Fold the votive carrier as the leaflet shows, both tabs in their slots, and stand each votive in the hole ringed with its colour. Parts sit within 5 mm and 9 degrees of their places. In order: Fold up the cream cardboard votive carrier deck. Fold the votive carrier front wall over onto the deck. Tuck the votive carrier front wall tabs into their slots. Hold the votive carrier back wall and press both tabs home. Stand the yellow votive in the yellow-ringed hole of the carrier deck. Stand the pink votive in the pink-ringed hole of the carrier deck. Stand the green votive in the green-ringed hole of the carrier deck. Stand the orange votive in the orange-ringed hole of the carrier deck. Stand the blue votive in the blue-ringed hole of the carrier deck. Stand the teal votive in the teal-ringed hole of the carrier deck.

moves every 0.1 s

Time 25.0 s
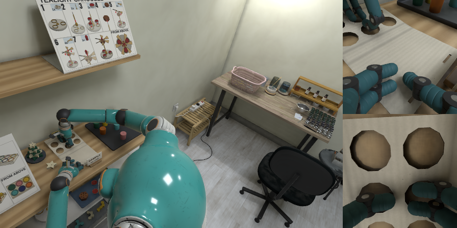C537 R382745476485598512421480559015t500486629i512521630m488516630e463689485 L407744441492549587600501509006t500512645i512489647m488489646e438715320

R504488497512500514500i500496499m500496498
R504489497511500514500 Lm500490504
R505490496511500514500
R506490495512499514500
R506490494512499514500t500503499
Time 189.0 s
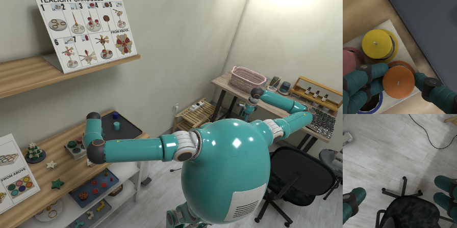C537 R650699532503599517517483597084t500449645i512550646m488550646e717650494 L421736483487594532596504528030t500524645i512478646m488476647e454662396

L500504500
hold
L500500500i500505498m500508498
hold
hold
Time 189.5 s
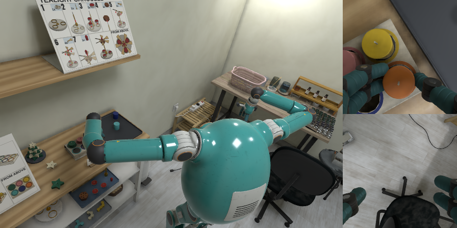C537 R650700532503599517517483597084t500449645i512550646m488550646e717650494 L421736483487594532596504528030t500524645i512479646m488476646e454663396

Lt500492498i500505499
hold
hold
Lt500496499i500502499m500504499
Lt500500499i500500499m500501500
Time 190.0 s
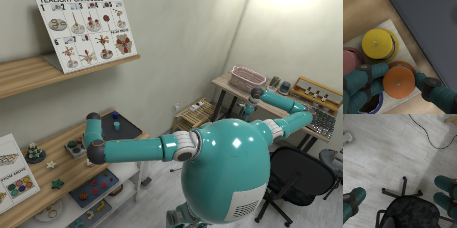C537 R650699532503599517517483597084t500449645i512550646m488550646e717650494 L421736483487594532596504528030t500524645i512478646m488476646e454663396

Lt500502500i500498500m500498500
Lt500503500i500497500m500497500
Lt500503500i500496500m500495500
Lt500503500
hold
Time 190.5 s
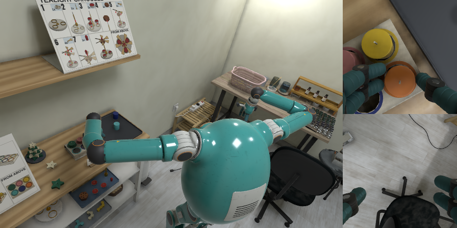C537 R650699532503599517517483597084t500449645i512550646m488550646e717650494 L421736483487594532596504528038t500528645i512475645m488472646e454663396

Lm500497500
L500497500m500499500
L500491500
L501480501500499501500t500509500i500490501m500492500
L502469503501498502500t500510500i500488501m500491500
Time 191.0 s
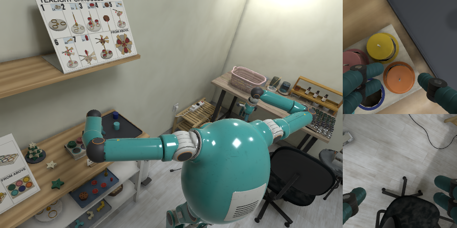C537 R650699532503599517517483597084t500449645i512550646m488550646e717650494 L421730483486594532596505529047t500533645i512470646m488467646e454660396

L507468513502496506500t500509500i500489501
L516476528503494511500
L524485539504493514500i500497500
L529491543504492515500
L532495544504491514500
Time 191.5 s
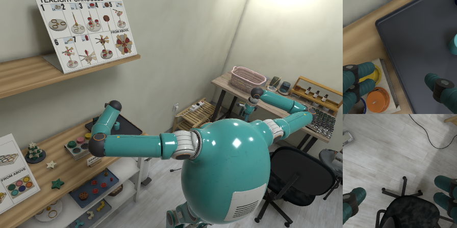C537 R650699532504599517517483597084t500449645i512550646m488550646e717650494 L432720501461586533588524541061t500539645i512461646m488462646e453662405

L533497544504489513500
L534500543503487511500
L534502543502486509500
L533503544502485507500
L531504544502484505500e526506566
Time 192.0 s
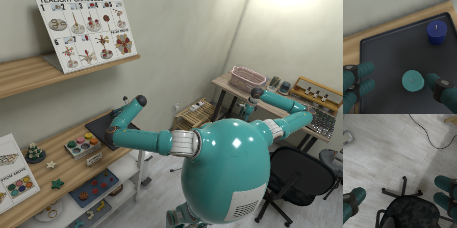C537 R650699532504599517517483597084t500449645i512550646m488550646e717650494 L449721526440577523569535563061t500539645i512461646m488462646e460680438

L527504541502483502500e526491562
L521502538502483499500e528487554
L514502534503484496500e527486545
L507501529504484494500e524483536
L499501524504485492500e520486527
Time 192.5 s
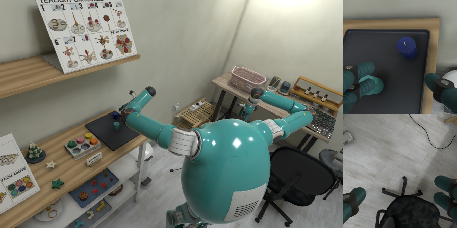C537 R650699532504599517517483597084t500449645i512550646m488550646e717650494 L456722545439579507547528584061t500539645i512461646m488462646e473673466

L492498521505486490500e516490519
L485499516506488488500
L480498512507489487500
L475499508507490487500
L471502504507491487500
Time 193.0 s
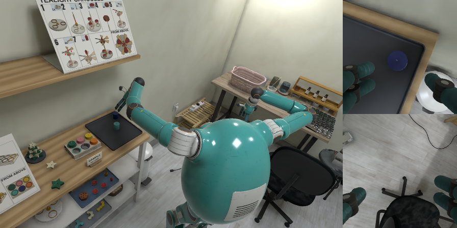C537 R650699532503599517517483597084t500449645i512550646m488550646e717650494 L446721551457590506531508595061t500539645i512461646m488462646e479669473

L474505502506492489500
L483508501505494493500
L492508500503497497500
hold
L499500500
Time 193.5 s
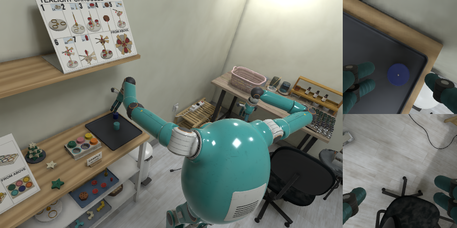C537 R650699532503599517517483597084t500449645i512550646m488550646e717650494 L439724551465593509524500597061t500539645i512461646m488462646e479668474

hold
hold
L500504500t500499500i500501500m500501500
L500509499t500495500i500504500m500504500
L500516499t500499500i500501500m500501500
L500520499t500495500i500504500m500504500
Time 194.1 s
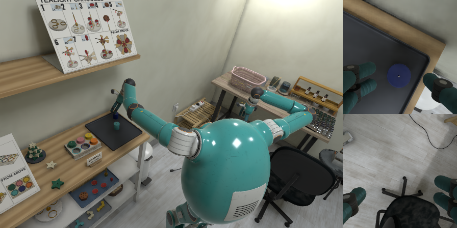C537 R650699532503599517517483597084t500449645i512550646m488550646e717650494 L439728551465593509524500597056t500537645i512463646m488464646e480670474

L500521499500499500500t500499500i500502500m500501500
L500518500t500496500i500503500m500503500
L500513500t500501500i500501500m500501500
L500510500
L500506500
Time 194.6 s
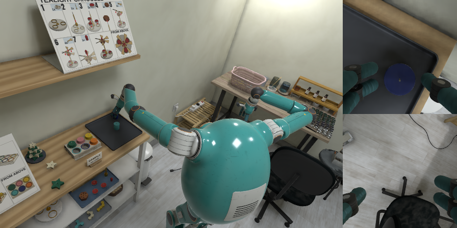C537 R650699532503599517517483597084t500449645i512550646m488550646e717650494 L439737551465593509523500597053t500535645i512465646m488465646e482673475

hold
hold
Lt500496500i500504500m500504500
Lt500488500i500512500m500512500
Li500512500
Lt500489500i500511500m500511500
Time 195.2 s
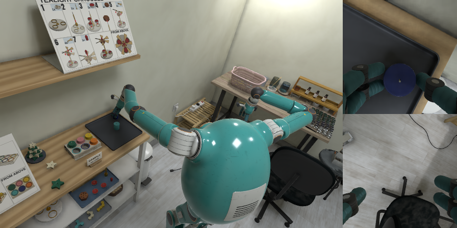C537 R650699532503599517517483597084t500449645i512550646m488550646e717650494 L439737551465593509523500597034t500526645i512475647m488475646e483674475

Lt500497500i500503500m500502500
Lt500494499i500504499m500504499
Lt500490497i500507498m500507498
hold
Lt500489497i500509498m500509498
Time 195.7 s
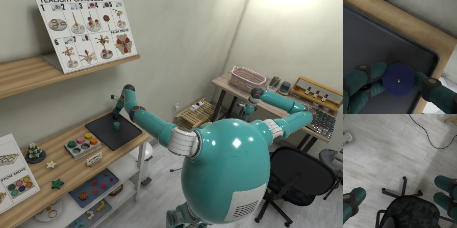C537 R650699532503599517517483597084t500449645i512550646m488550646e717650494 L439737551465593509523500597030t500524645i512477647m488477646e483674475

hold
hold
L500493500
L500487500500501501500
L503483502501502504500
L506485502502503508500
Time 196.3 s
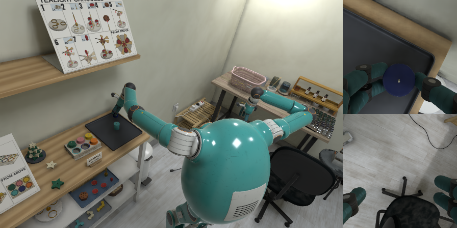C537 R650699532503599517517483597084t500449645i512550646m488550646e717650494 L440732551463592510525500597029t500524645i512477647m488477647e480672474

L505493501504504513500
L502501497505504516500
L495501488504506515500
L486496479502509513500e474506467
L478490468500512509500
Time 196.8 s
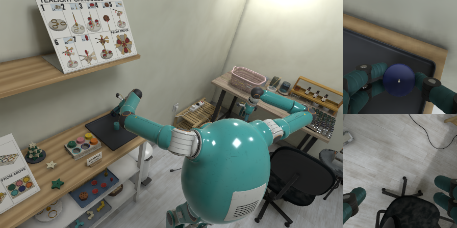C537 R650700532503599517517483597084t500449645i512550646m488550646e717650494 L438730547441578520535503594029t500524645i512477647m488477647e470676461

L473486460498515505500
L471484456497516501500
L473484455496516498500
L474485454494515497500
L476487452493516496500
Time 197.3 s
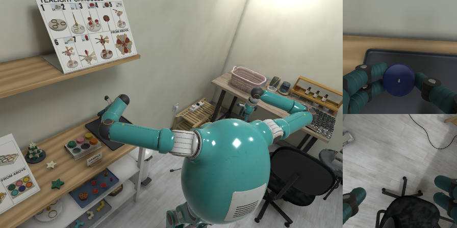C537 R650699532503599517517483597084t500449645i512550646m488550646e717650494 L424722522447579531561509579029t500524645i512477647m488477647e454665430

L477489451493516494500
L479491450493516493500
L482494450493517493500
L484497451493517493500
L487501452493516493500
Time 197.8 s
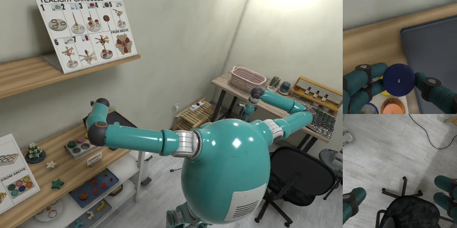C537 R650699532503599517517483597084t500449645i512550646m488550646e717650494 L415718495467588535583509555029t500524645i512477647m488477647e453647405

L489506452494516493500
L492512456494516493500
L496516463495515494500
L499517476497511496500
L499514488498507498500
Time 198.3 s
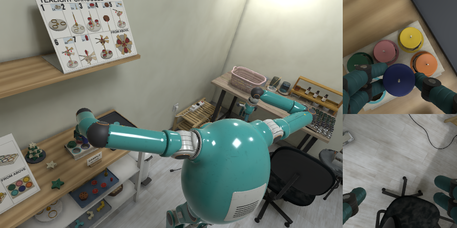C537 R650699532503599517517483597084t500449645i512550646m488550646e717650494 L412724473486593533595504530029t500524645i512477647m488477647e455639396

L500509496
hold
hold
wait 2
L500500500
L500502499500500499500
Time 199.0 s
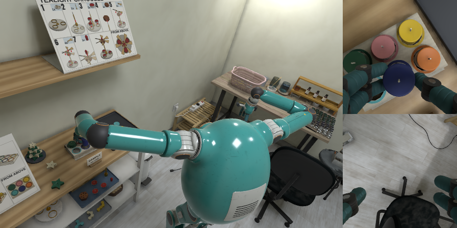C537 R650699532503599517517483597084t500449645i512550646m488550646e717650494 L412726472488594532596503528029t500524645i512477647m488477647e455640396

L499505499501500498500
L498506499502500498500
L499506500
L500505500
L500505500
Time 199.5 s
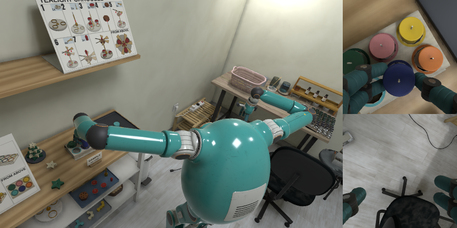C537 R650699532503599517517483597084t500449645i512550646m488550646e717650494 L412729472490593534596501527029t500524645i512477647m488477647e455642396

L500506500
L501506500
L500505500
L500505500
L500506500
